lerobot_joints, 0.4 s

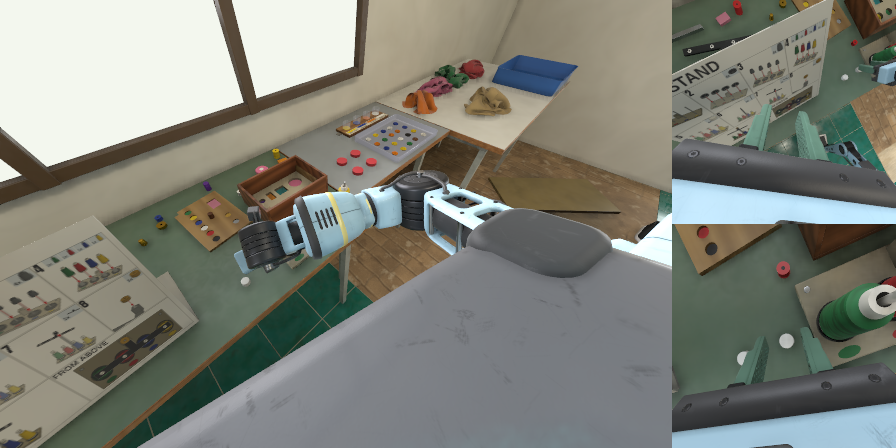R joints 87 20 -89 101 -143 81 80, 519 -32 853, 50 4 -87, 8 -100 0, 42. L joints 111 85 -66 129 -85 80 21, 418 347 1124, 45 -21 -87, -42 -91 0, 32. Torso joints 452. Base. Head -30 50. Camera 153 -39 1363, 56 -32 -77, -50 -87 0
{"right_j1.pos": 87.2, "right_j2.pos": 20.2, "right_j3.pos": -89.2, "right_j4.pos": 101.4, "right_j5.pos": -142.9, "right_j6.pos": 81.3, "right_j7.pos": 80.0, "right_grip.pos": 38, "left_j1.pos": 111.0, "left_j2.pos": 85.2, "left_j3.pos": -66.4, "left_j4.pos": 129.2, "left_j5.pos": -85.2, "left_j6.pos": 80.0, "left_j7.pos": 20.6, "left_grip.pos": 29, "t1.pos": 452.4, "forward.pos": 0.0, "left.pos": 0.0, "turn_left.pos": 0.0, "pan.pos": -30.1, "tilt.pos": 50.0}

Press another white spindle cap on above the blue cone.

{"right_j1.pos": 85.1, "right_j2.pos": 19.4, "right_j3.pos": -91.8, "right_j4.pos": 97.9, "right_j5.pos": -145.8, "right_j6.pos": 77.4, "right_j7.pos": 80.9, "right_grip.pos": 2, "left_j1.pos": 111.0, "left_j2.pos": 85.2, "left_j3.pos": -66.4, "left_j4.pos": 129.2, "left_j5.pos": -85.2, "left_j6.pos": 80.0, "left_j7.pos": 20.6, "left_grip.pos": 29, "t1.pos": 452.4, "forward.pos": 0.1, "left.pos": -0.2, "turn_left.pos": 0.0, "pan.pos": -30.0, "tilt.pos": 50.0}
